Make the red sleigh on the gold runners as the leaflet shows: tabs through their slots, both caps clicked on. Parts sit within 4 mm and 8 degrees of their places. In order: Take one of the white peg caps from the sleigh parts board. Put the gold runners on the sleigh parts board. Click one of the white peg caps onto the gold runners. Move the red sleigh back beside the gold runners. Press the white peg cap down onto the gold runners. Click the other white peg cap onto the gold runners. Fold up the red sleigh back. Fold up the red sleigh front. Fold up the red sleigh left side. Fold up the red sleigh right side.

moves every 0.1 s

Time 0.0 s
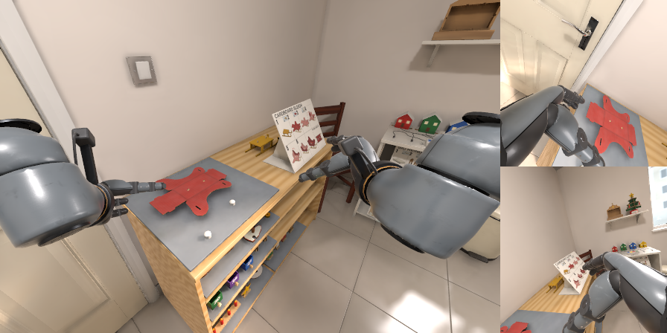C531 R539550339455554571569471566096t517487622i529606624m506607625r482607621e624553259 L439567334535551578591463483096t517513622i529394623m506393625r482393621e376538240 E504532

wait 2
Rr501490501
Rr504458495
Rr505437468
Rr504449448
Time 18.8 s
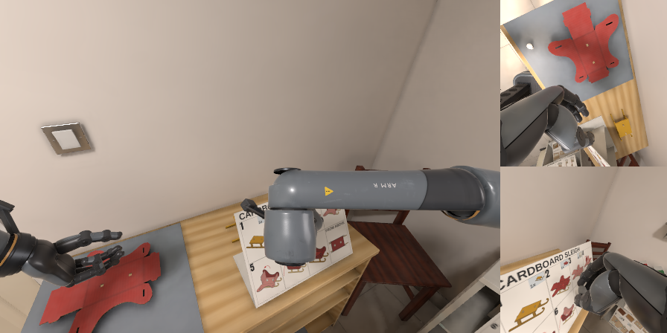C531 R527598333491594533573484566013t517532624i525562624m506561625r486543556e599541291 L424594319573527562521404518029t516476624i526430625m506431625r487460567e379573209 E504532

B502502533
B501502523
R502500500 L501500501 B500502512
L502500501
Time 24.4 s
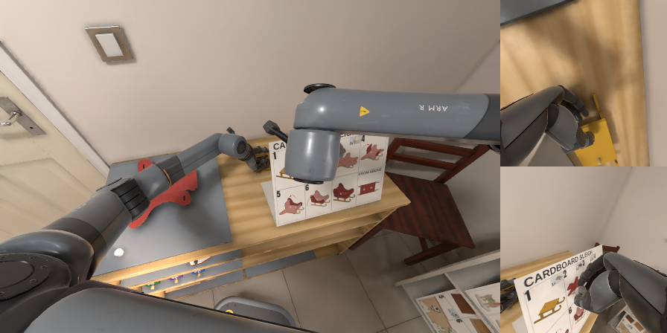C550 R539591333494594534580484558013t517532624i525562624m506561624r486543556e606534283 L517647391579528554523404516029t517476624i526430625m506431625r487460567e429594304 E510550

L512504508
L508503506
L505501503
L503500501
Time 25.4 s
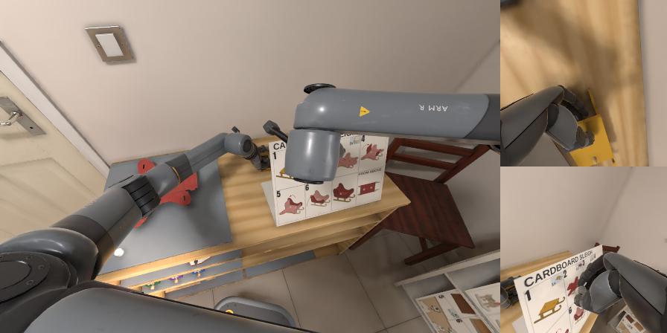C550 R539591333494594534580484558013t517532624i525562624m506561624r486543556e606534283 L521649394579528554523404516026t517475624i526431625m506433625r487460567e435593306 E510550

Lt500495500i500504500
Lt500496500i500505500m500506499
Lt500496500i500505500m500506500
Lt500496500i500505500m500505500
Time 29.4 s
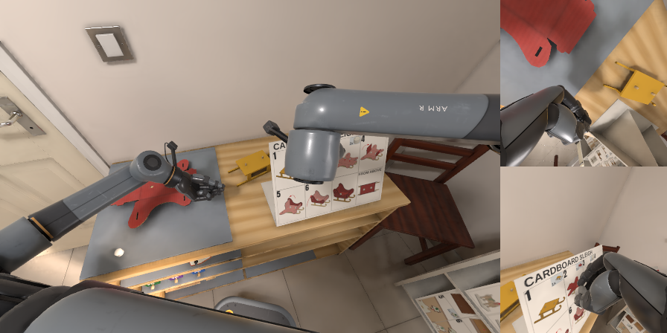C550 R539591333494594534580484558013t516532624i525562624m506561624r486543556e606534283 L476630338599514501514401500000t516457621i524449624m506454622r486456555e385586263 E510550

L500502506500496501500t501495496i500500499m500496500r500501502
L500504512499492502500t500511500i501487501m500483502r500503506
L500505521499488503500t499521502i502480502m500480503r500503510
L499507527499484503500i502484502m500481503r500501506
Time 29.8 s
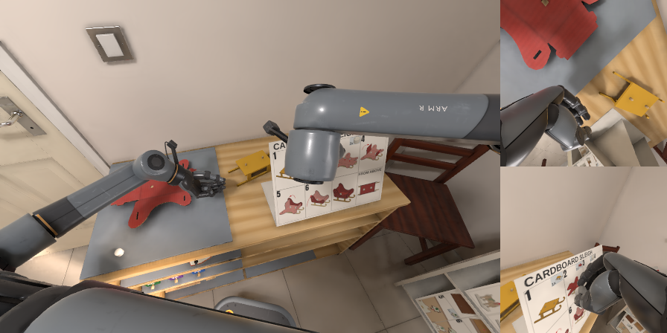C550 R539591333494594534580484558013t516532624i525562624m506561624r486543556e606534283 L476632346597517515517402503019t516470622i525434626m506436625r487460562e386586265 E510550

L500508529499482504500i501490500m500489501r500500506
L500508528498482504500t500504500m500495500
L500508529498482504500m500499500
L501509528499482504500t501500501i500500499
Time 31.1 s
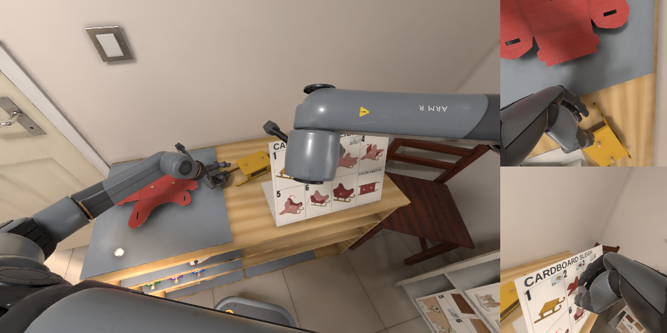C550 R539591333494594534580484558013t516532624i525562624m506561624r486543556e606534283 L477644368577527557522404516029t517476623i526431625m506430624r487459567e393590277 E510550

L505502503
L511504507
L518507511
L522508514
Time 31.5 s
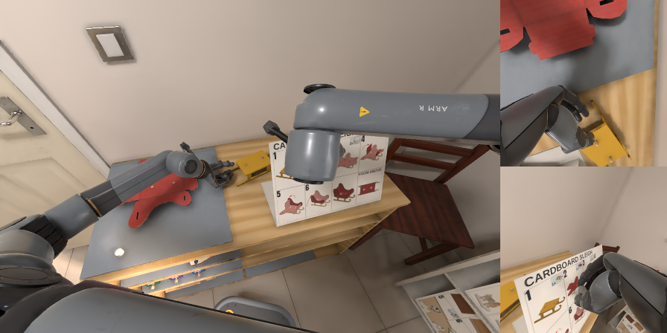C550 R539591333494594534580484558013t516532624i525562624m506561624r486543556e606534283 L480645370577527557522404516029t516476623i526431625m506430624r487459567e397592280 E510550

L521508514499501500500
L517506512
L513504509500500500500
L509503506
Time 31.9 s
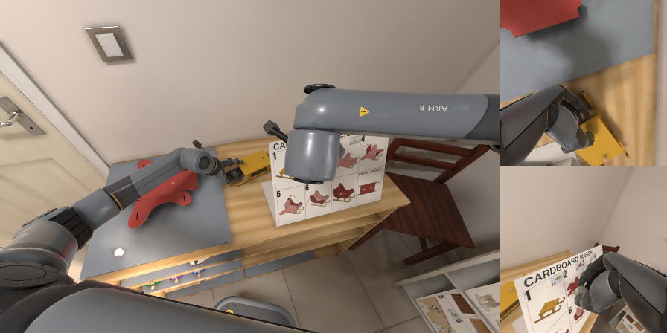C550 R539591333494594534580484558013t516532624i525562624m506561624r486543556e606534283 L489648375578528556522404517029t516476623i526431625m506430624r487459567e404595286 E510550

L506502504
L502501502
hold
hold
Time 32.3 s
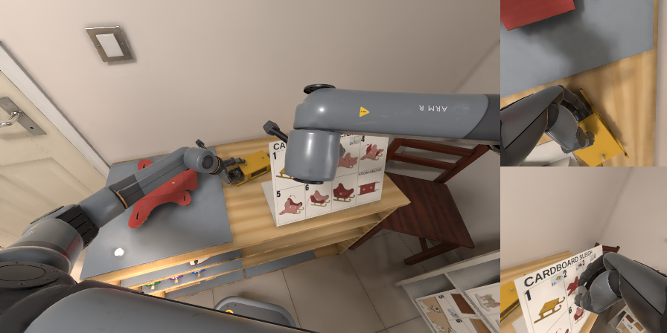C550 R539591333494594534580484558013t516532624i525562624m506561624r486543556e606534283 L491649377578528556522404516029t516476623i526431625m506431624r487459567e406596287 E510550

L502500502t500496500i499506499m500504500
L503500503
L502500503t500496500i499505500m500504500
Lt500496500i500504500m500504500
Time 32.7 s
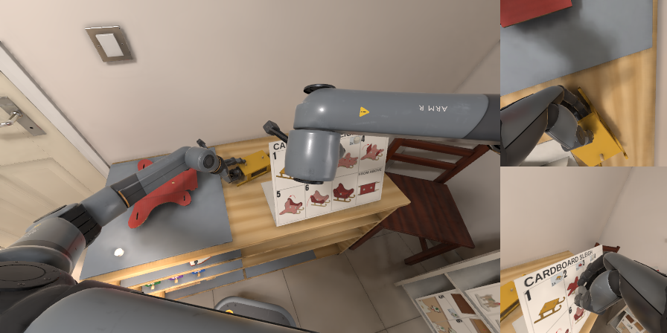C550 R539591333494594534580484558013t516532624i525562624m506561624r486543556e606534283 L491649378578528556522404516020t517472623i525436624m506435624r487459567e407596288 E510550

Li500504500m500504500
Lt500496500i500505500m500504500
Lt500496500i500504500m500504500
Lt500501500i500504500m500504500
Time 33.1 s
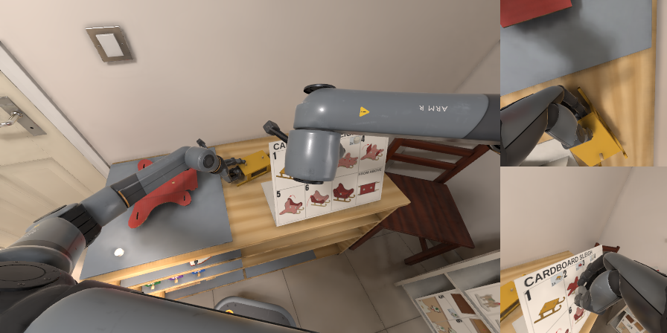C550 R539591333494594534580484558013t516532624i525562624m506561624r486543556e606534283 L491649378578527556522404516012t517469624i525441625m506440624r487459567e407596288 E510550

Li500505500m500504500
L500499500m500505500
L500494500501500498500i500505500m500505500
L499488500503500496500m500505500
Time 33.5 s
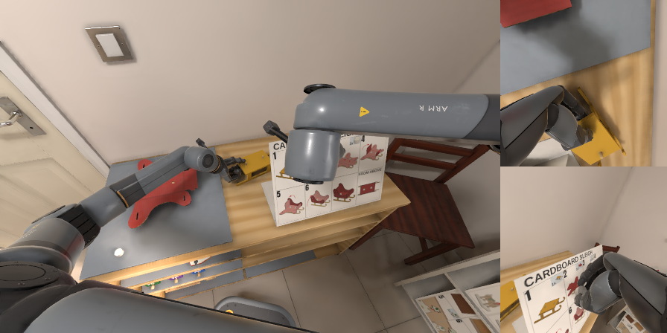C550 R539591333494594534580484558013t516532624i525562624m506561624r486543556e606534283 L491647378578525557520403515008t517471623i524446625m506446625r487459567e406596288 E510550

L498481498504500495500t501495499i500502499m500501499
L496475497504500495500t502482495i499507496m500506496r500500498
L491470495504500495500t504469487i499514493m500512492r500500497
L488469493503500496500t505462481i498520490m500517489
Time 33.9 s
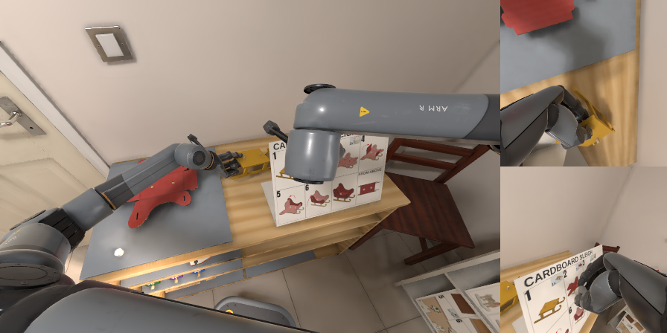C550 R539591333494594534580484558013t516532624i525562624m506561624r486543556e606534283 L489638377580518558514402510003t517467623i524448624m506447623r487459565e401594284 E510550

L489475494502500497500r500500497e487494489
L493484496i498521490m500518490r500500497
L497492498
L499496500r500500497
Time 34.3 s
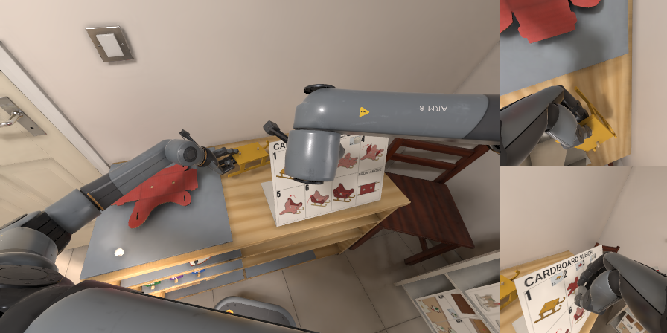C550 R539591333494594534580484558013t516532624i525562624m506561624r486543556e606534283 L486630375580515558512401509002t516466623i524448624m506448624r487459561e397591281 E510550

L500499500500500499500
hold
Lt506463481r500499498
hold
B500500501
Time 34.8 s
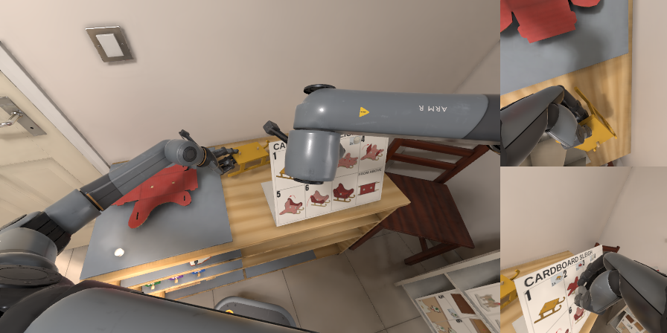C550 R539591333494594534580484558013t516532624i525562624m506561624r486543556e606534283 L486630375580514558511401509002t516466623i524448624m506448624r487458558e397591281 E510550

Li498521489r500499498 B500500508
B500500522
R499500500 L499499500 B500500540
L497499500 B500500555
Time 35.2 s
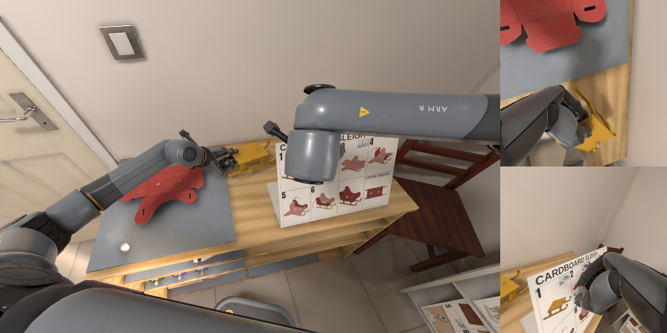C550 R539592333494594534580484558013t516532624i525562624m506561624r486543556e605534283 L486630375580514558512401509002t516466623i524448624m506448624r486457556e396591281 E510550

R497499500 B500500564
R498499500 L498500499 B500500570
B500500571
B500500570
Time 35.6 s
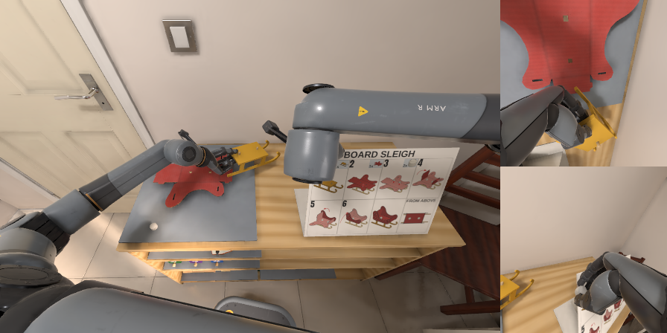C550 R539591333494594534580484558013t516532624i525562624m506561624r486543556e606534283 L485630375580514558511401509002t516466623i524448624m506448624r486457556e397591281 E510550

B500500563
B500500554
B500500540
B500500525
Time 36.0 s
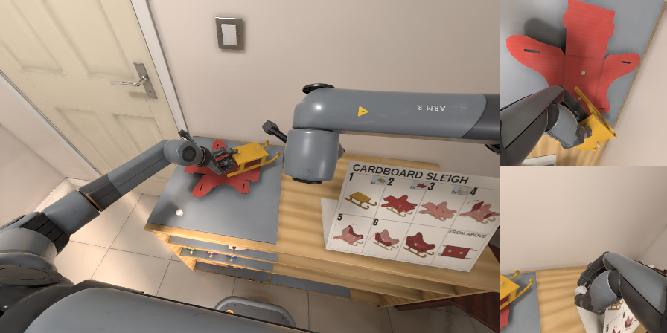C550 R539591333495594534580484558013t516532624i525562624m506561624r486543556e606534283 L486630375580514558511401509002t516466623i524448624m506448624r486457556e397591281 E510550

R502500499 L502499500
R503500499 L503500500
L503500500
hold
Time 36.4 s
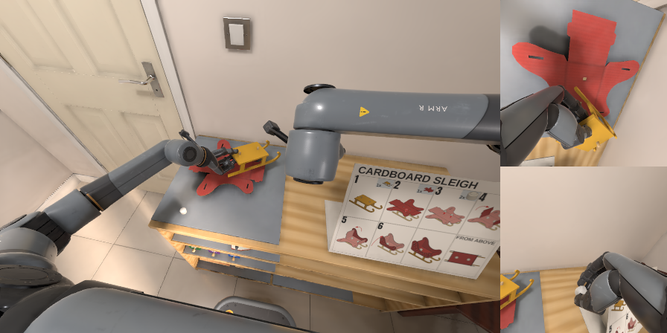C550 R539591333494594534580484558013t516532624i525562624m506561624r486543556e606534283 L486630375580514558511401509002t516466623i524448624m506448624r486457556e397591281 E510550

hold
hold
L499500495500504500500
L499500489500508499500
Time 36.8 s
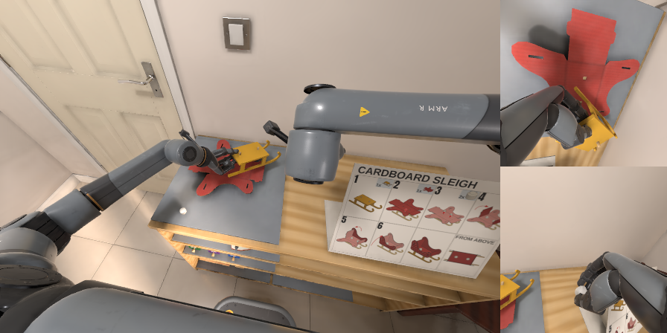C550 R539591333494594534580484558013t516532624i525562624m506561624r486543556e606534283 L486630374581514556512401509002t516466623i524448624m506448624r486457556e397591281 E510550

L498501482501512498500
L498501477501515498500
L498501475501517498500
L498501476501517498500
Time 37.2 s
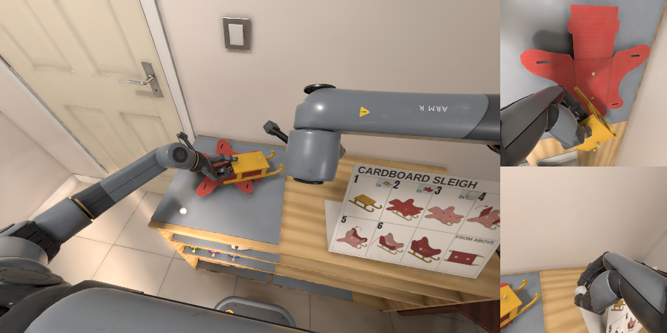C550 R539591333494594534580484558013t516532624i525562624m506561624r486543556e606534283 L486630364592512538511401505002t516466623i524448624m506448624r486457556e394592276 E510550

L498501476500517498500
L499500475500518498500
L499501475501518497500
L499501476501517497500
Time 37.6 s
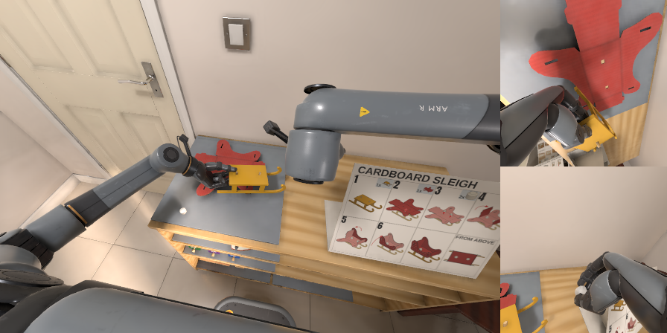C550 R539591333494594534580484558013t516532624i525562624m506561624r486543556e606534283 L485630353599509513509400502002t516466623i524448624m506448624r486457556e393592272 E510550

L499501476500517498500
L499501476500518498500
L500503475501518498500
L500505476501517498500
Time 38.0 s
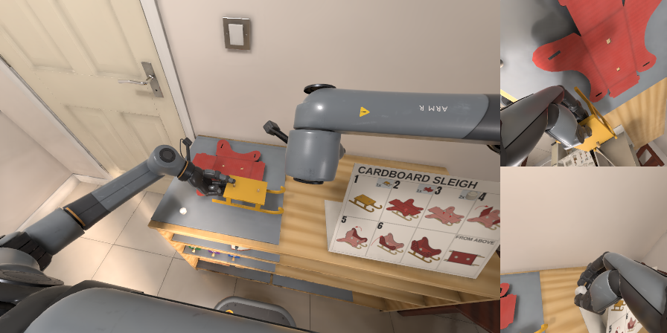C550 R539591333494594534580484558013t516532624i525562624m506561624r486543556e606534283 L485631341599506487506400499002t516466623i524448624m506448624r486457556e392593271 E510550

L500514482500512499500
L500522490500507499500
L501525495500504500500
L500524498500502502500
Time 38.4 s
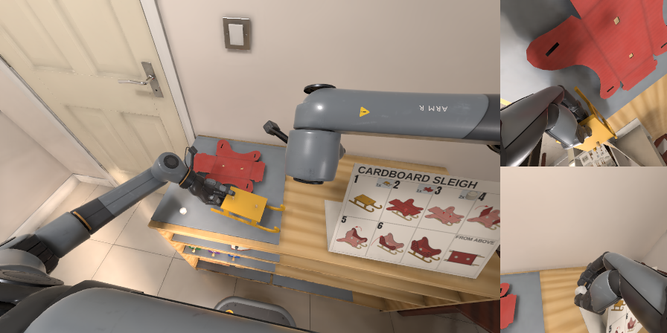C550 R539591333494594534580484558013t516532624i525562624m506561624r486543556e606534283 L485639335597505474505400498002t516466623i524448624m506448624r486457556e395595271 E510550

L500518500501500507500
L500511500503499511500
L500507499503500511500
L500505500502500508500
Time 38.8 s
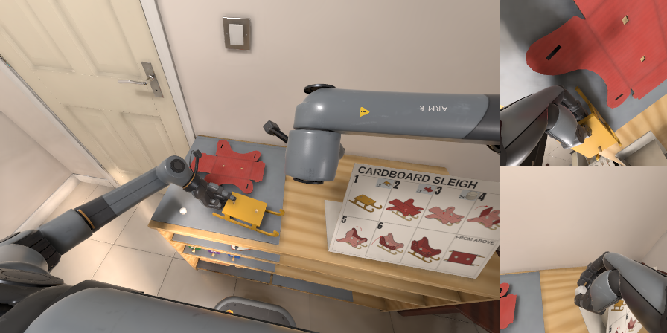C550 R539591333494594534580484558013t516532624i525562624m506561624r486543556e606534283 L485646335595518475517402495001t516465622i524448625m506447624r486457556e394594273 E510550

L500503500501500505500t507464482i498522488m500517489
hold
hold
R498504503 Lt505473489i499518491m500514492
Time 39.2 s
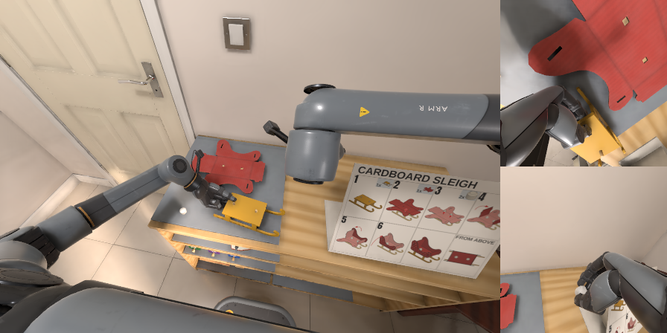C550 R539591333494594534580484558013t516532624i525562624m506561624r486543556e606534283 L485647335594522475521402494001t517465622i524447625m506447624r486457556e394593274 E510550

R495510508499499500500 L501499500t501490497i499506497m500505497
R489520516 Lt500501500i500499500m500499500
R485528523499498500500 Lt500501500i500499500
R482535527498497499500 Lt500502500i500499500m500499500
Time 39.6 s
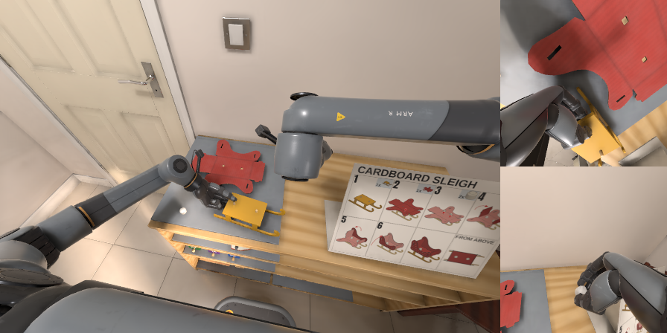C550 R535599339494594532579485559013t516532624i525562624m506561624r486543556e601538288 L485646335594522475522403494005t517467622i524445625m506445625r486457556e394593274 E510550

R480538530498497499500 L499499501t500502500i500499500m500499500
R479539531498497500500 L494498502501500501500t500505500i501494499m500493499r500501502
R479539530498497500500 L487495503501500502500t500509501i501485500m500488499r500501505
R479538530499497500500 L481491504501500503500t500506501i501487499m500490500r500502506
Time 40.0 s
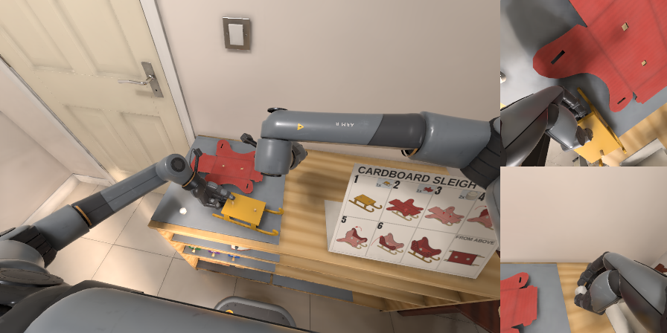C550 R527614351494596529577486563013t516532624i525562624m506561624r486543556e590548296 L483646336594524475523403494013t516470623i525441625m506440624r487458557e393591274 E510550

R479538531499497500500 L477485506501500504500t500502501i501494500m500495500r500502506
R480537530498497500500 L480473506t500499500i500501500r500501505
R481536529498497500500 L484464506500499501500r500500504
R482533526499497500500 L479468514500496499500
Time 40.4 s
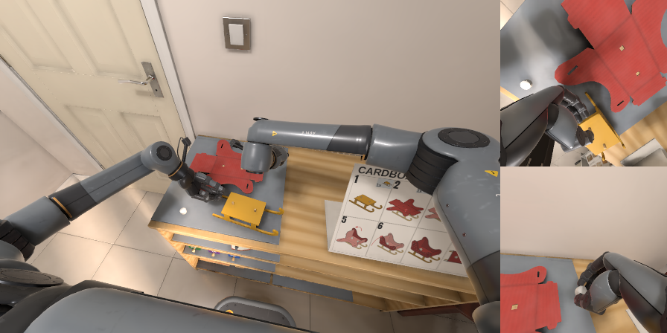C550 R519631363494597525574488566013t516532624i525562624m506561624r486543556e577557301 L475637338593528476527404493024t517474623i525432625m506433624r487460565e388584274 E510550

R484529523 L470478524500492498500
R489521517500498501500 L463489532500489498500
R493513511 L461496535500488498500
R497506506500499500500 L461499535500488498500
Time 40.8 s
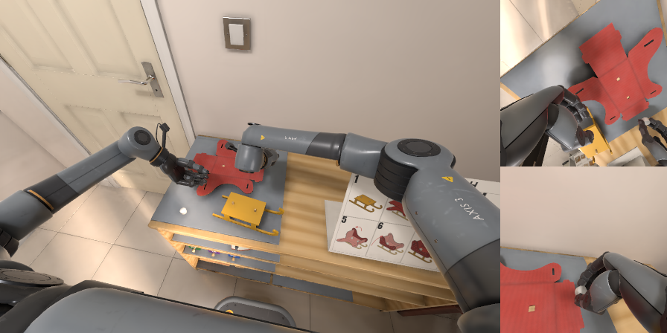C550 R513642372493597523572488569013t516532624i525562624m506561624r486543556e568563302 L461629350596526488526403496024t517473623i525433625m506433624r487460566e386580273 E510550

R499502502 L462500535500487499500
L462500535500487499500
L462502534500487499500
R500500500 L463506533500487498500
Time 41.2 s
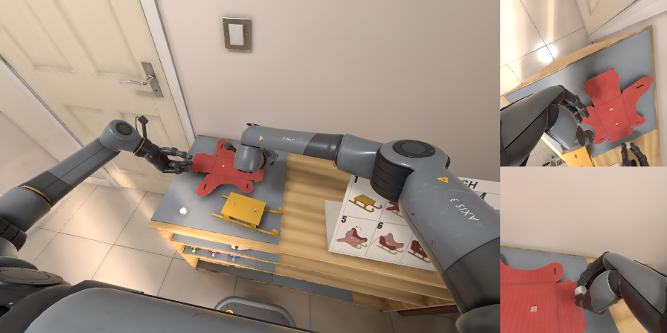C550 R512643373493597523571488569013t516532624i525562624m506561624r486543556e567564302 L442629368597523508523403502024t517473623i525433625m506433624r487460566e387581276 E510550

L466511531500487499500
L472520525500488499500
L479525519500490499500
L487522512500492500500
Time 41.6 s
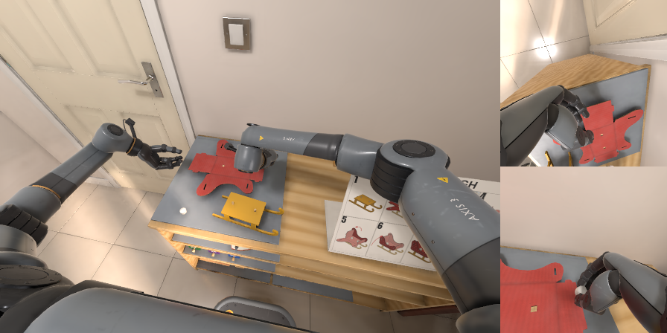C550 R512643373493597523571488569013t516532624i525562624m506561624r486543556e567564302 L430635378595521523520402505024t517473623i525433625m506433624r487460566e392584281 E510550

L493514507501495500500
Ri500494499m500492497 L497507503
L499503501500499500500
hold
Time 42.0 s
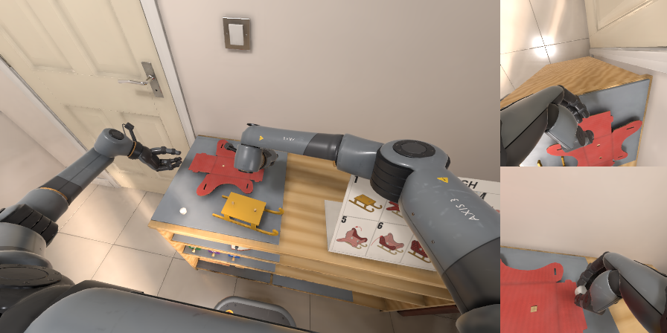C550 R512643373493597523571488569013t516532624i525562625m506561624r486543556e567564302 L427640382594520528519402506024t517473623i525433625m506433624r487460566e394586282 E510550

hold
hold
R499506499 L503499502503500501500
R498512498 L507498503506500501500
